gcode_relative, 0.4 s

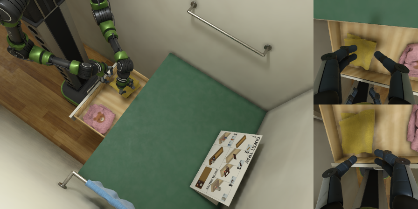R 327 -52 861, 22 18 -96, -4 -98 -19, 40, tips 0 -29 146, 12 28 147, -12 28 147. L 473 -52 862, 10 19 -98, -3 -98 -20, 40, tips 0 29 146, 12 -28 147, -12 -28 147. Base. Camera 839 -500 2170, -10 33 -94, 85 52 9

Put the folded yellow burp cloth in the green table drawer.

T1 G91 G1 X-0.3 Y4.4 Z-27.2 A-2.8 B0.1 C0.2 S41.1
T2 G91 G1 X-7.2 Y-3.5 Z-26.7 A-1.3 B0.4 C0.7 S42.1
